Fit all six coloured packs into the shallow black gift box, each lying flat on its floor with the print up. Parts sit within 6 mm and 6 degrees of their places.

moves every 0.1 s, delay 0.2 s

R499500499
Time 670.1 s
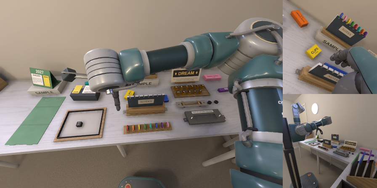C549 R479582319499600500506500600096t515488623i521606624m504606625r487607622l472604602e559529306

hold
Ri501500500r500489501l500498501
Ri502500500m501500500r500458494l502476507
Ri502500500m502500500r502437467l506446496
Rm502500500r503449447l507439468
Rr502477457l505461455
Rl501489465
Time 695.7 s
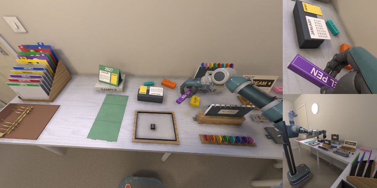C549 R565621354498600498432500573021t515529624i524565625m506565625r490543556l478542551e615573264

R437494470499479501500
R438495467499480501500
R439496465499480501500
R440497464499481501500
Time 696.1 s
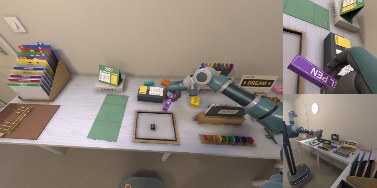C549 R539619343498600496413500549021t515529624i524565625m506565625r490543556l478542551e611575271

R440500465499483501500e479507524
R444507467499485501500
R450515471500487500500
R461524476500490500500
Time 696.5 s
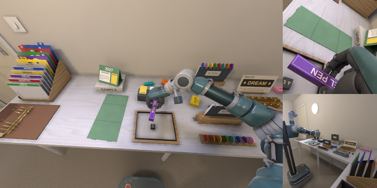C549 R514618329499600495403500524021t515529624i524565625m506565625r490543556l478542551e603578280

R472530482500492500500
R485529489499495501500
R493523496500497501500
R498513499
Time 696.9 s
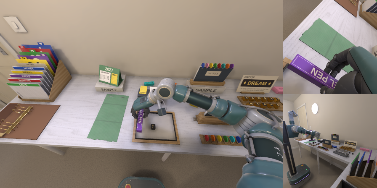C549 R498628319500600494400500508021t515529624i524565625m506565625r490543556l478542551e594585287

hold
hold
R499499499
hold
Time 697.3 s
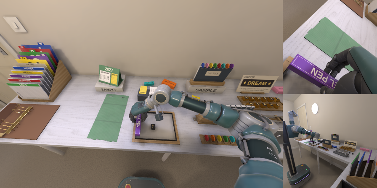C549 R496634319499600494400499505021t515529624i524565625m506565625r490543556l478542551e593588287

R502502500
R505505501501501501500
R504506501
R501505500
R499504499
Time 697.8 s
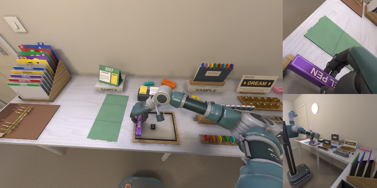C549 R497635319498600494400498506021t515529624i524565625m506565625r490543556l478542551e594589285

R499505499m499491496
R499505499
R499506500
R498506501
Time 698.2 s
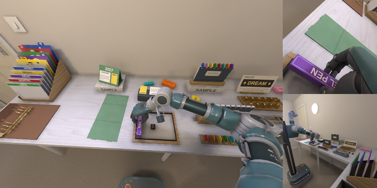C549 R498637319498600495400498506021t515529624i524565625m506565625r490543556l478542551e594590285

R498505501
R498504500502500500500
R498504498504500500500
R498504497505500500500
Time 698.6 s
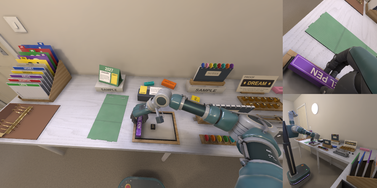C549 R497640320498600495400498506021t515529624i523565625m506564625r490543556l478542551e593591285

R498503497504500500500
R498502498503500500500e502498500
hold
hold
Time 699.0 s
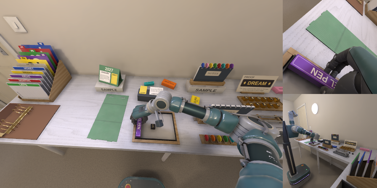C549 R497641319498600501400498506021t515529624i523565625m506564625r490543556l478542551e594592284

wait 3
R500501499
R501501499
hold
hold
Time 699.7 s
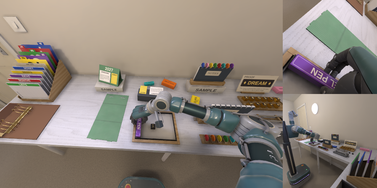C549 R497641319498600501400498506021t515529624i523565625m506564625r490543556l478542551e594591284

R499500500500500499500
hold
Rt500507499i500497500m500496499
R499500499t500499500i500499500m500499500
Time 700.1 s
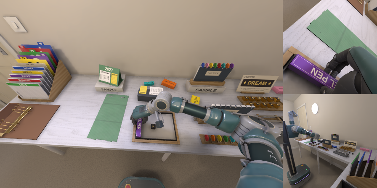C549 R497641319498600501400498506021t515529624i523565625m506564625r490543556l478542551e594591284

Ri500501500m500501500
Rt500499500i500502500m500502500
R499499499t500499500i500503500m500503500
Rt500498500i500503500m500503500
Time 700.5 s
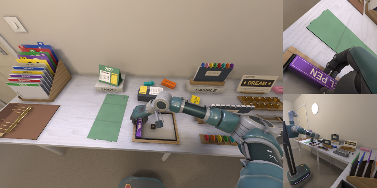C549 R497641319499600501400498506024t515526624i524566625m506565625r490543556l478542551e594591284

R499493500t500496500i500504500m500506500r500499504l500499503
R499483502500501500500m500504500r500499503
R501474509500504500500t501496500i500504500m500504500r500498507l501498506
R504469520500508500500r500499504l501499503
